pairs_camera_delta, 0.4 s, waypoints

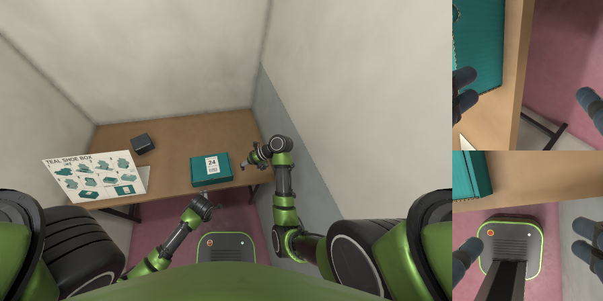R 135 88 791, -4 47 88, 99 -10 9, 80, tips 0 -49 146, 12 48 147, -12 48 147. L -113 276 838, -12 -7 99, 16 98 9, 89, tips 0 54 146, 12 -53 147, -12 -53 147. Base. Head 0 57. Camera 941, 0 -54 -84

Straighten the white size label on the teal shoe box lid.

R: position x=+0 y=+0 z=+0 grip=+1 thumb thumb_x=+0 thumb_y=+0 thumb_z=+0 index index_x=+0 index_y=+0 index_z=+0 middle middle_x=+0 middle_y=+0 middle_z=+0 | L: position x=-36 y=+3 z=-57 rotation rx=+0.1 ry=-0.2 rz=+0.0 grip=+1 thumb thumb_x=+0 thumb_y=+0 thumb_z=+0 index index_x=+0 index_y=+0 index_z=+0 middle middle_x=+0 middle_y=+0 middle_z=+0 | base forward=+0 left=+0 turn_left=+0.0
